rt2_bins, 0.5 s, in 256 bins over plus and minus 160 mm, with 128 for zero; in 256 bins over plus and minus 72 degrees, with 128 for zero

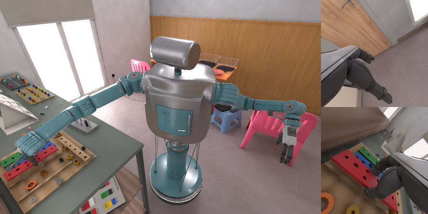R 581 -565 64, -4 -15 -99, -24 -96 15, 47, tips 15 18 124, 23 79 126, 6 82 126. L 145 540 49, 0 0 -100, -100 0 0, 96, tips 15 12 123, 21 -106 124, 4 -106 125. Base. Camera 832 165 676, -78 -28 -56, -33 94 -1

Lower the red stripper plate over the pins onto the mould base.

0 74 124 144 126 128 158 167 128 128 128 128 128 128 128 128 128 128 128 128 128 128 128 0 128 128 128 128 128 128 128 128 128 128 128 128
